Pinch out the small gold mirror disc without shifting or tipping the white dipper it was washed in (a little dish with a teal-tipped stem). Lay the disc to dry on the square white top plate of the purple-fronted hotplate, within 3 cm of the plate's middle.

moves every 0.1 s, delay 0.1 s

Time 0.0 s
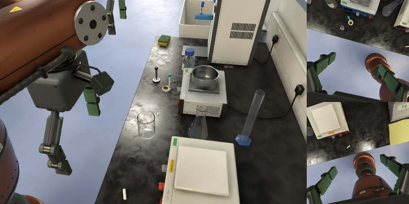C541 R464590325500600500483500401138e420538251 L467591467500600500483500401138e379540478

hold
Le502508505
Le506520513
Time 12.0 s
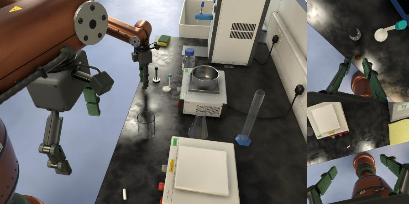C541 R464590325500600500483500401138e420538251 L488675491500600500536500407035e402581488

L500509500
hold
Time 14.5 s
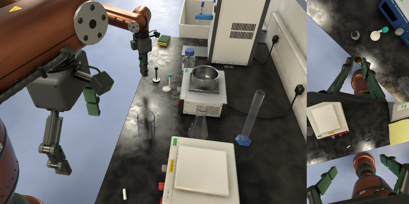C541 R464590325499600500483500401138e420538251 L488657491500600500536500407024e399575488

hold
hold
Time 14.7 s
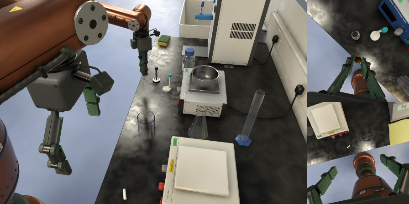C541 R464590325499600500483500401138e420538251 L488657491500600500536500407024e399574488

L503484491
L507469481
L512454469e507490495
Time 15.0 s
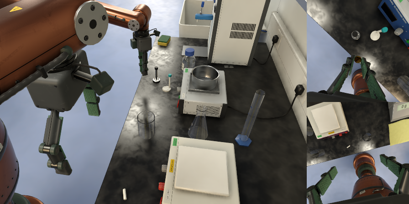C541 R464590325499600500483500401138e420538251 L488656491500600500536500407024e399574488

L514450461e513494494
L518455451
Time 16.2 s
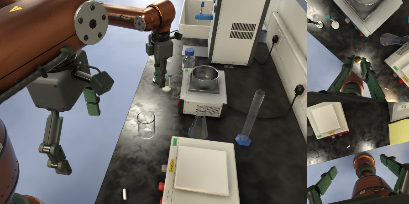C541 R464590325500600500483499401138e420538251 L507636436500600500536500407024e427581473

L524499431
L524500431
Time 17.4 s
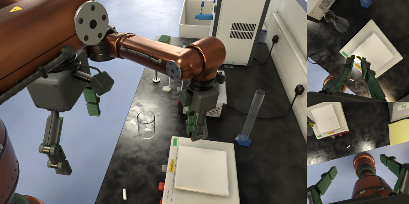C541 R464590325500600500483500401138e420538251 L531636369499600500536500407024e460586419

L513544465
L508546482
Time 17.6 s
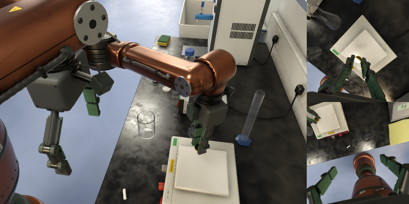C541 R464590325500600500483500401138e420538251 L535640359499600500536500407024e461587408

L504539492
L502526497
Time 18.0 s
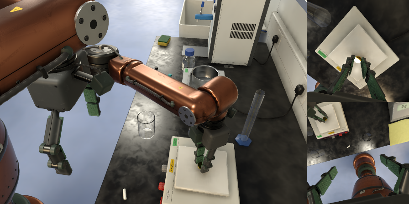C541 R464590325499600500483500401138e420538251 L537653354500600500536500407024e461594403

hold
hold
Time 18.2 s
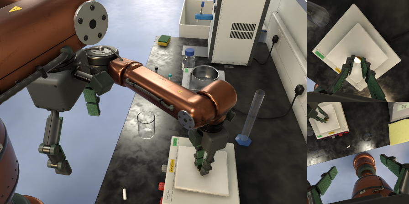C541 R464590325500600500483500401138e420538251 L537655354500600500536500407024e461594403

hold
hold
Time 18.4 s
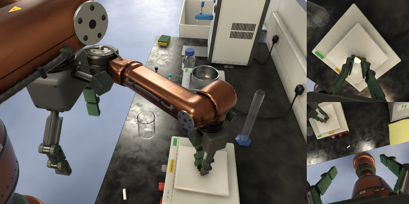C541 R464590325500600500483500401138e420538251 L537655354500600500536500407024e461594403

L500501500500500500510
hold
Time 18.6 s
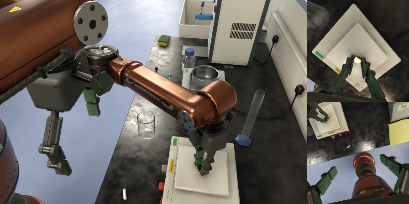C541 R464590325500600500483500401138e420538251 L537655354500600500536500407024e461594403

hold
hold
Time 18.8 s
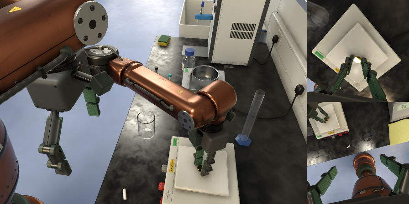C541 R464590325500600500483500401138e420538251 L537655354500600500536500407033e461594403

L499499500500500500536
L498488501
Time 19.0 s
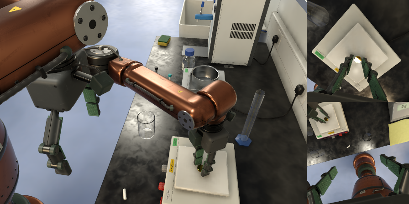C541 R464590325500600500483500401138e420538251 L537655354500600500536500407034e461594403

L497475501
L493457502
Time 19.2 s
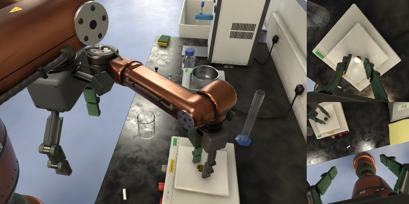C541 R464590325499600500483500401138e420538251 L536654354500600500536500407050e461594403

L487446503
L481443504
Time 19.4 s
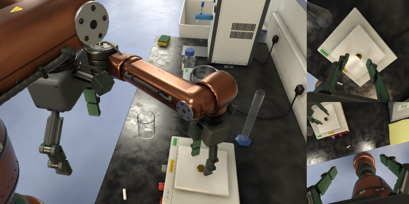C541 R464590325499600500483500401138e420538251 L536647354500600500536500407067e461591404

L479448506
L484464504
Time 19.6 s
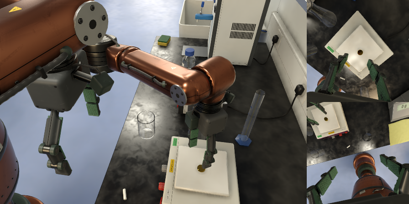C541 R464590325499600500483500401138e420538251 L533637355501600500536499407070e461587407

hold
hold
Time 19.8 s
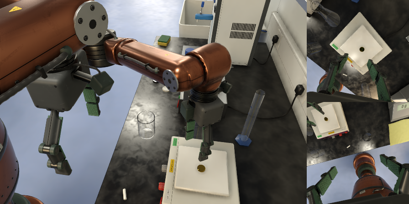C541 R464590325499600500483500401138e420538251 L530631356501600500536499407070e461584411

L499499500
hold
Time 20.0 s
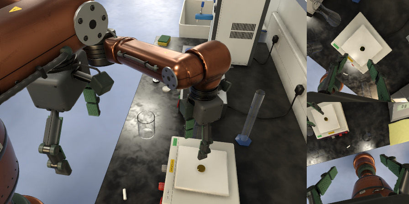C541 R464590325499600500483500401138e420538251 L530631356500600500536500407070e461584411

L499499500
hold
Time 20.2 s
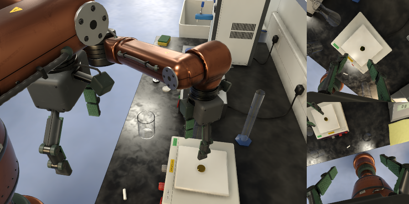C541 R464590325499600500483500401138e420538251 L529630356500600500536500407070e461584411

hold
hold
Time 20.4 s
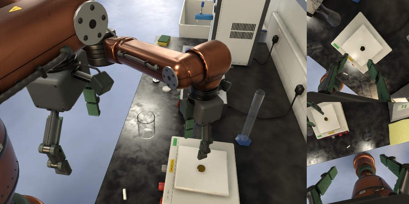C541 R464590325500600500483500401138e420538251 L529630356500600500536500407070e461584411

hold
hold
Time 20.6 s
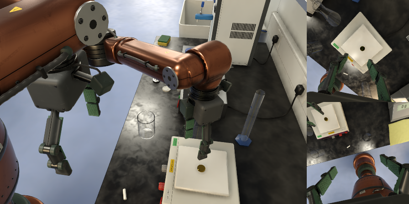C541 R464590325499600500483500401138e420538251 L529630356500600500536500407070e461584411

hold
hold
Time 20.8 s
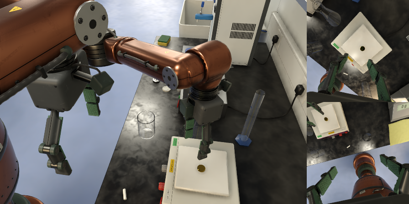C541 R464590325500600500483500401138e420538251 L529630356500600500536500407070e461584411

hold
hold
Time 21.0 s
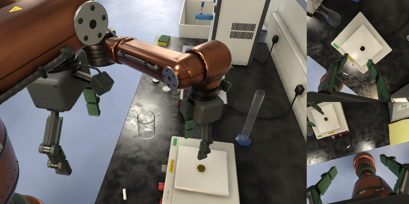C541 R464590325499600500483500401138e420538251 L529630356500600500536500407070e461584411

done
